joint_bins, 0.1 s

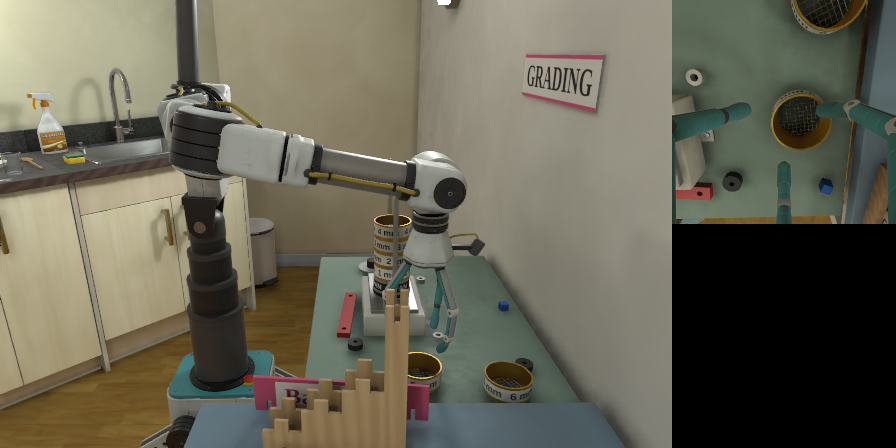R joints 105 75 -114 79 -86 78 -54, 514 -524 85, -1 -1 -100, -55 -84 1, 76, tips 0 -45 200, 38 22 200, -38 22 200. Torso joints 306. Base. Camera 355 -1303 569, 0 95 -33, 100 -1 -2

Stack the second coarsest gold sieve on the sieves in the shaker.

127 130 128 128 128 126 124 134 128 128 128 128 128 128 128 128 128 128 128 128 128
